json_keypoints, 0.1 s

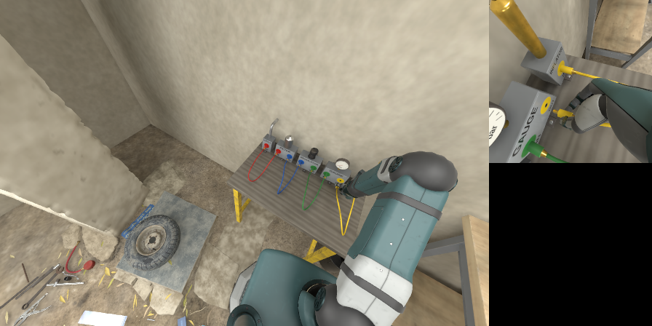R 650 -57 53, 61 48 -63, -9 -74 -66, 4, tips 15 34 124, 16 60 126, 7 45 62. Base. Camera 7 206 856, 55 28 -79, 45 -89 0
{"arm": {"points": [577.1, -114.8, 128.2, 651.5, -47.9, 60.9, 649.4, -65.5, 45.2], "thumb": [15.0, 33.7, 124.1], "index": [15.5, 59.5, 126.0], "middle": [6.8, 45.3, 62.4]}, "base": [0.0, 0.0, 0.000]}

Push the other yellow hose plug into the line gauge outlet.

{"arm": {"points": [583.8, -118.0, 133.8, 658.1, -52.7, 65.0, 656.3, -67.6, 51.8], "thumb": [17.0, 43.6, 121.3], "index": [17.1, 48.5, 122.3], "middle": [6.7, 45.3, 62.3]}, "base": [-0.1, 0.1, 0.000]}
